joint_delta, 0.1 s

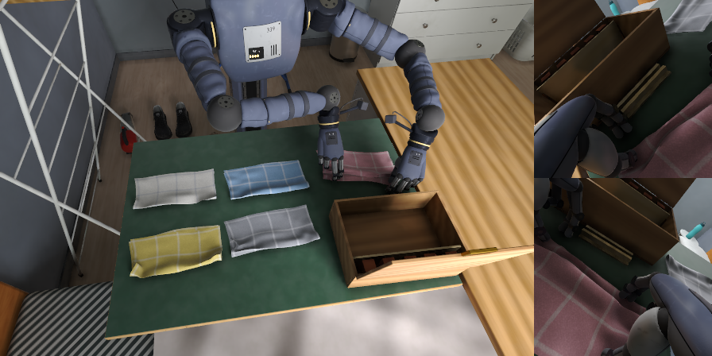R joints 81 -2 -97 93 -136 93 -64, 492 122 15, 4 11 -99, 96 -28 1, 75, tips 15 1 124, 24 89 125, 6 92 125, -10 40 66, -21 39 59. L joints 60 53 -62 85 85 -53 -9, 615 259 17, -2 -13 -99, -83 56 -6, 24, tips 15 -27 125, 24 -66 126, 6 -66 125, -10 -40 66, -21 -39 60. Torso joints 578. Base. Camera 998 -274 799, -55 18 -82, 31 95 0

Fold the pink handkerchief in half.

R500500500503501502502506t500498501i500505500m499507500r500500500l500500500 L498501500499501501498505t499505500i500500500m500500500r500500500l500500500 B500500500
